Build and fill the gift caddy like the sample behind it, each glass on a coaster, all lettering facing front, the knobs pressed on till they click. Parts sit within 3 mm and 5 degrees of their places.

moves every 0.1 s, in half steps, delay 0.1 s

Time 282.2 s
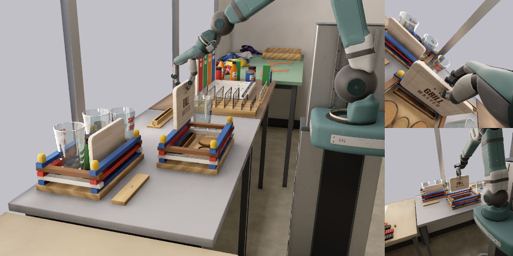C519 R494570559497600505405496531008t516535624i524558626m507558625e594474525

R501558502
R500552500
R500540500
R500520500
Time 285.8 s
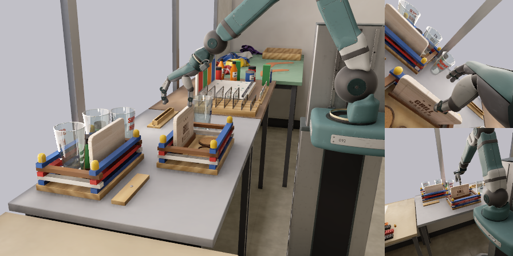C519 R483581561497600504405496530088t515495625i524598626m507599626e579481530

R398500514497498499500i500504499
R397500512497498499500
R397500512497500499500
R396502510497500499500
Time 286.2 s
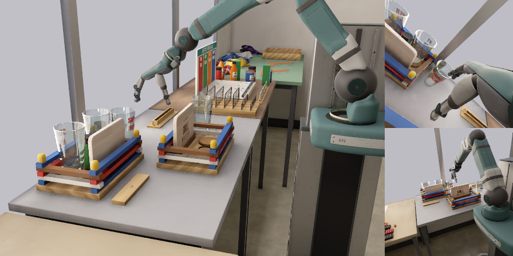C519 R458581564499600501404499529096t515491624i524603625m507603625e563492534

R402504509497500499500
R421512505
R446520502498500501500
R473514501
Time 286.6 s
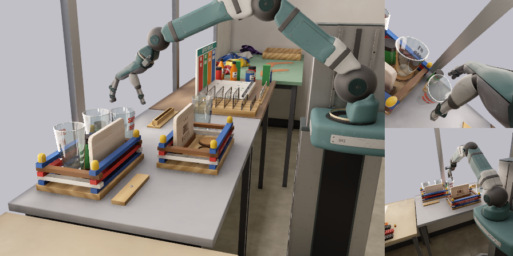C519 R441584566501600499404501529096t515491624i524603625m507603625e550507537

hold
hold
hold
R500520500
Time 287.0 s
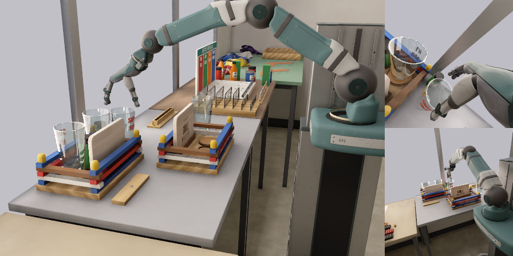C519 R440584566500600500404500529096t515491624i524603625m507603625e550508537

R500538500502498499500
R501542502
R500532500t500506501i500493501m500495500
R500518500
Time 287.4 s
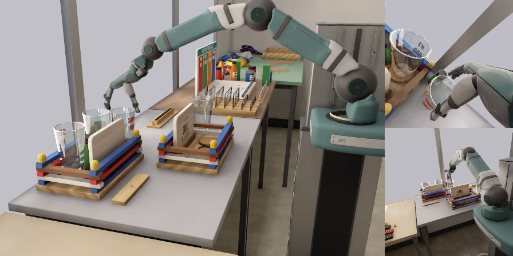C519 R440592566501600500404500528095t515492624i524602625m507602625e548510537

R500508500t500505500i500494500m500495500
Rt500503500i500497500m500495500
Rt499503500i500497500m500495500
Rt500504500i500496500m500495500
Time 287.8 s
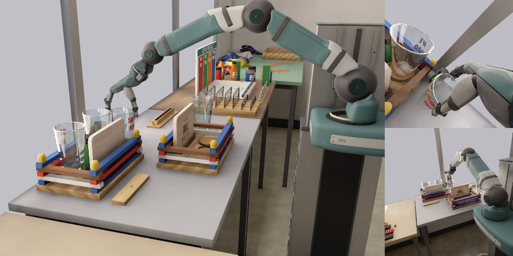C519 R440593566500600500404500528082t515498625i524595626m507595625e548511538

Rm500495500
Rt500503500i500500499m500495500
Rt500504500i500498500m500498500
Rt500517501i500492501m500493500
Rt501529499i499485501m500487499
R500494500t501533498i499484500m500484498
